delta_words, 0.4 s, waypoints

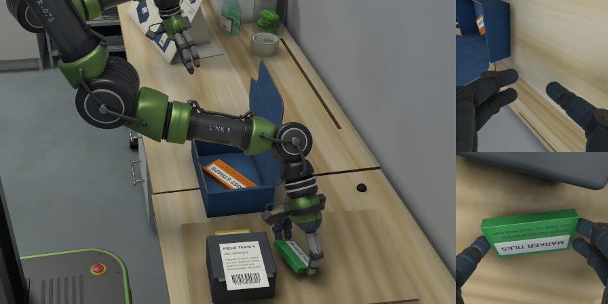R 169 882 860, 0 100 0, -45 0 89, 88, tips 0 -53 146, 12 52 146, -12 51 146. L -73 789 1450, 40 68 -61, -15 71 69, 30, tips 0 24 145, 12 -23 147, -12 -23 146. Base. Camera 922, 2 60 80, 100 -3 0

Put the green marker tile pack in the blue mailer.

R left 1 up 24 tipaway 0 close 21t500512500i500488500m500489500 L right 0 open 1t500500500i500500500m500499500 B500500500
